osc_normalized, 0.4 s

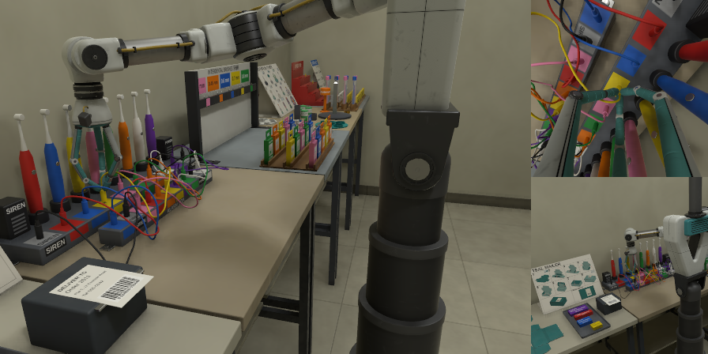R 673 -112 79, 1 0 -100, 100 -1 1, 2, tips 0 -7 199, 6 4 199, -6 4 199. Base. Camera 45 644 391, 28 -91 -31, -96 -29 -1

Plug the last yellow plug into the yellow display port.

[-0.010, 0.004, -0.059, 0.000, 0.000, 0.000, 0.99, 0.000, 0.009, -0.004, -0.021, -0.012, -0.010, 0.019, -0.012, -0.007, 0.000, 0.000, 0.000]
